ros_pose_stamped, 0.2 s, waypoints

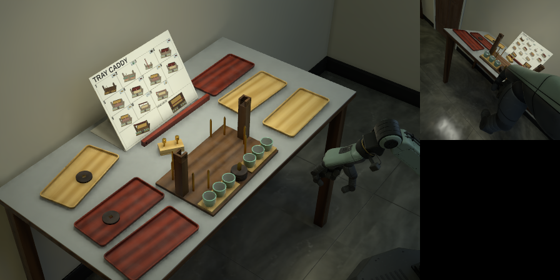R 440 -90 139, 8 7 -99, 74 -67 2, 36, tips 20 18 136, 21 94 137, 8 53 89, -13 48 80. Base. Camera 1285 1070 1524, -27 -71 -65, -94 35 0
pose: {position: {x: 0.4396, y: -0.0897, z: 0.1386}, orientation: {x: -0.914, y: -0.403, z: -0.051, w: 0.014}}
gripper: {position: 0.0356}
thumb: {thumb_x: 0.0203, thumb_y: 0.0184, thumb_z: 0.1361}
index: {index_x: 0.0205, index_y: 0.0936, index_z: 0.1374}
middle: {middle_x: 0.0080, middle_y: 0.0528, middle_z: 0.0894}
ring: {ring_x: -0.0134, ring_y: 0.0484, ring_z: 0.0799}
base: {forward: 0.0000, left: 0.0000, turn_left: 0.000}

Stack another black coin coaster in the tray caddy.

pose: {position: {x: 0.4406, y: -0.0898, z: 0.1381}, orientation: {x: -0.914, y: -0.403, z: -0.051, w: 0.014}}
gripper: {position: 0.0358}
thumb: {thumb_x: 0.0196, thumb_y: 0.0186, thumb_z: 0.1358}
index: {index_x: 0.0200, index_y: 0.0933, index_z: 0.1375}
middle: {middle_x: 0.0081, middle_y: 0.0524, middle_z: 0.0891}
ring: {ring_x: -0.0135, ring_y: 0.0481, ring_z: 0.0792}
base: {forward: 0.0134, left: 0.0000, turn_left: -0.007}
